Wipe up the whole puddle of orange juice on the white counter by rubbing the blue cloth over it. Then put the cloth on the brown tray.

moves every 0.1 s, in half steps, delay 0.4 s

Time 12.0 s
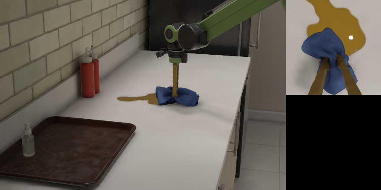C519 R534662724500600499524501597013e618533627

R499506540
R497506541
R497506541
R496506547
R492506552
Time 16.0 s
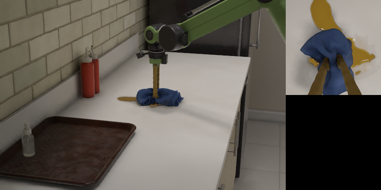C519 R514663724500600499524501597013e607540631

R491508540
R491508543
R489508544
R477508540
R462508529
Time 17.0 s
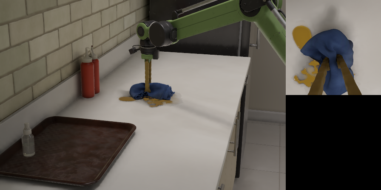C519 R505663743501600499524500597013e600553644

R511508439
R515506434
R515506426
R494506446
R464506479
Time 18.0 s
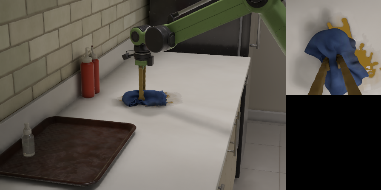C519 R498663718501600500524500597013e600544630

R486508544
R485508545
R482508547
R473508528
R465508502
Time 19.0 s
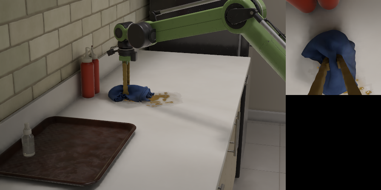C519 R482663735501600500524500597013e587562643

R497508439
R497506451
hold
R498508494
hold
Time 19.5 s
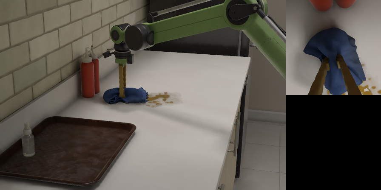C519 R480663725500600501524499597013e587558638

hold
R502508513
R505508535
R508508550
R510508549
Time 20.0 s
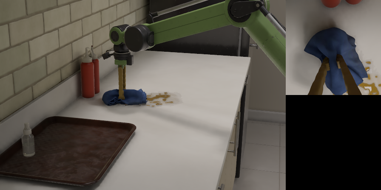C519 R479663720500600501524499597013e588556635

R512508548
R515508553
R530508557
R547508557
R564508553
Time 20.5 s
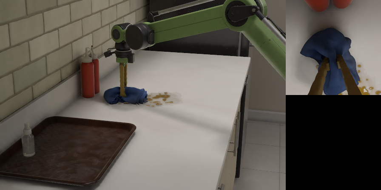C519 R480663729500600499524501597013e587560640

R570508541
R545508505
R505508462
R478508437
R469506434
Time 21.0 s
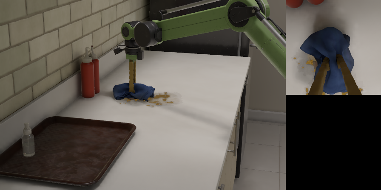C519 R491663743499600499524501597013e591561646

R467506435
R465508436
R484506443
R514506454
R542506480
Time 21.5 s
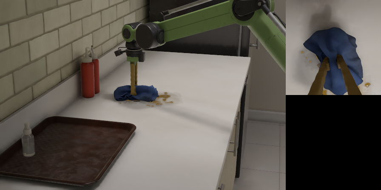C519 R489663730500600501524499597013e592555639

R562506515
R561508543
R549508553
R538508554
R535508554
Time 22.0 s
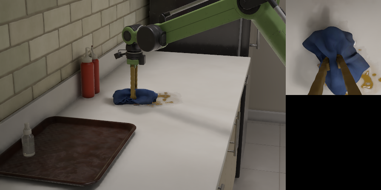C519 R493663722499600501524500597013e595549634

R532508553
R532508556
R535508561
R541508566
R553508563
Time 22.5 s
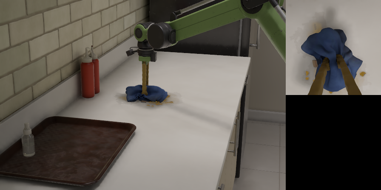C519 R504663735500600499524501597013e600550639

R565508552
R563508520
R549508486
R521506461
R495506450
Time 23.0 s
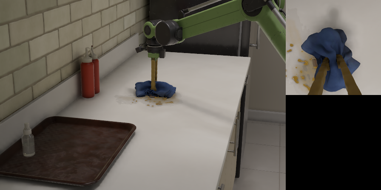C519 R515663750499600499524501597013e603553647

R479506449
R475506454
R476506456
R476506456
R477506457
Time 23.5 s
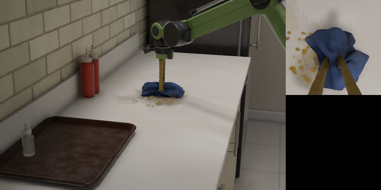C519 R521663744500600501524499597013e608547642

R476506458
R475506457
R475506454
R472506449
R471506447
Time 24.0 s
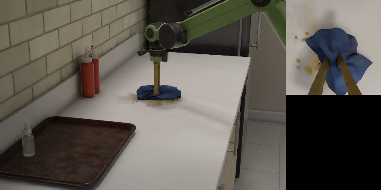C519 R515663733500600501524499597013e606544637

R469506441
R463506433
R465506425
R471506423
R501506436
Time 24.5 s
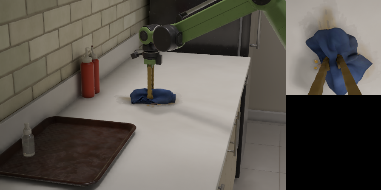C519 R508663721500600501524499597013e604542632

R540506455
R558506492
R553506534
R544508557
R537506557
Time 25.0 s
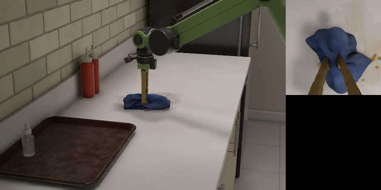C519 R504663704500600501524499597013e604538623

R531506552
R526508548
R528508547
R528508547
R532508553
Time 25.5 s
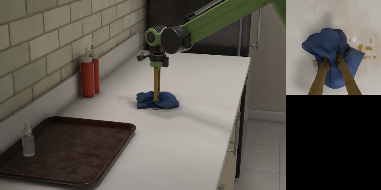C519 R515663713499600499524501597013e610536625

R536508563
R539508570
R543508575
R546508573
R547508567
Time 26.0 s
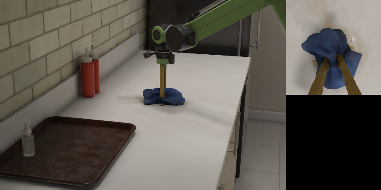C519 R522663726500600499524501597013e611538631

R535508526
R517508469
R505506431
R496506417
R488506416
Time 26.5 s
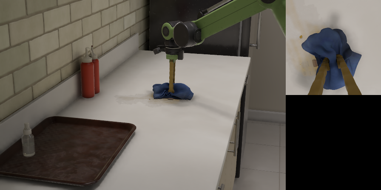C519 R533663743499600499524501597013e613542639

R481506416
R471506420
R464506420
R462506421
R462506421
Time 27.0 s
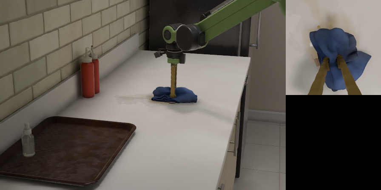C519 R532663725500600501524499597013e617535630

R464506420
R468506420
R472506417
R475506415
R476506417
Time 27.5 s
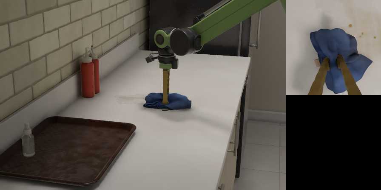C519 R523663704501600501524499597013e616531620

R477506418
R484506438
hold
hold
R499506496
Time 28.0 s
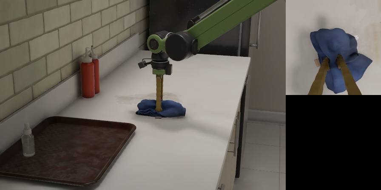C519 R516663683500600501524499597013e616528611

hold
R495506521
R486506554
R482508579
R482508583
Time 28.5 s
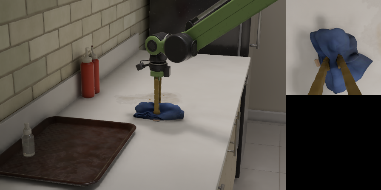C519 R514663678500600501524499597013e616527608

R482508586
R482508586
R482508586
R482508583
R486508585
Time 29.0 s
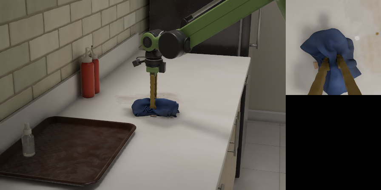C519 R510663694500600499524501597013e611532616

R492508586
R506508579
R524508569
R537508560
R544508552
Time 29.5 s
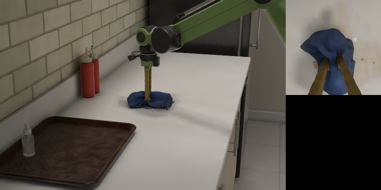C519 R506663716500600499524501597013e604540628

R548508552
R553508555
R558508559
R561508563
R558508559
